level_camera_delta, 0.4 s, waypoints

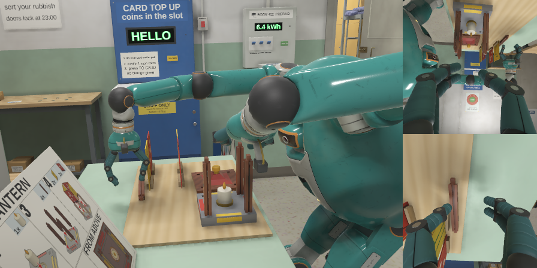R -233 393 936, -3 100 1, -96 -2 -27, 59, tips 0 -43 146, 12 33 147, -12 35 147. L 72 205 668, -11 49 86, -99 0 -13, 31, tips 0 25 145, 12 -24 147, -12 -24 147. Base. Camera 464, -1 27 96, 100 3 0

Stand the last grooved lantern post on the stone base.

R542512496512511500474t500517499i500489499m500488499 L500500502500500500499t500500500i500500500m500500500 B500500500
